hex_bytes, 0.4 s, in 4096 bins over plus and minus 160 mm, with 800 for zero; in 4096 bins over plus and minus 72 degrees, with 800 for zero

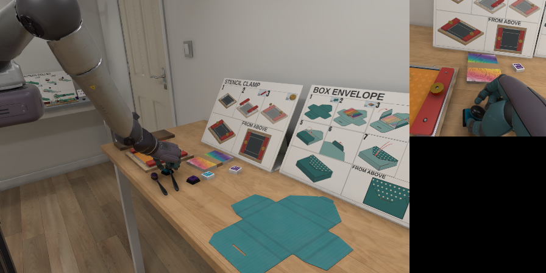R -156 387 872, -15 87 46, 95 -1 32, 17, tips 15 25 124, 15 69 126, 6 44 74, -10 40 66, -21 39 60. Base. Camera 419, -2 32 95, 100 8 0

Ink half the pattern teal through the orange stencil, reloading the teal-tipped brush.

79D8047D8800800800D4D800800800800800800800800800800800800800800800800800800
